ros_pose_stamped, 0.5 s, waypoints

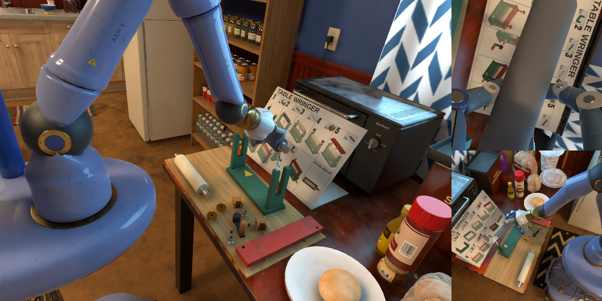R 604 64 234, 80 31 -52, 58 -17 79, 38, tips 0 -33 147, 21 13 145, -20 12 145. Base. Camera 101 -522 606, 44 74 -51, 88 -46 9
pose: {position: {x: 0.6044, y: 0.0637, z: 0.2339}, orientation: {x: 0.619, y: 0.613, z: 0.450, w: 0.196}}
gripper: {position: 0.0377}
thumb: {thumb_x: 0.0000, thumb_y: -0.0332, thumb_z: 0.1471}
index: {index_x: 0.0206, index_y: 0.0131, index_z: 0.1453}
middle: {middle_x: -0.0196, middle_y: 0.0118, middle_z: 0.1447}
base: {forward: 0.0000, left: 0.0000, turn_left: 0.000}

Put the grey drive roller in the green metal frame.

pose: {position: {x: 0.6007, y: 0.0654, z: 0.2342}, orientation: {x: 0.593, y: 0.632, z: 0.469, w: 0.169}}
gripper: {position: 0.0388}
thumb: {thumb_x: 0.0000, thumb_y: -0.0282, thumb_z: 0.1461}
index: {index_x: 0.0226, index_y: 0.0131, index_z: 0.1453}
middle: {middle_x: -0.0234, middle_y: 0.0139, middle_z: 0.1455}
base: {forward: 0.0002, left: -0.0002, turn_left: 0.000}
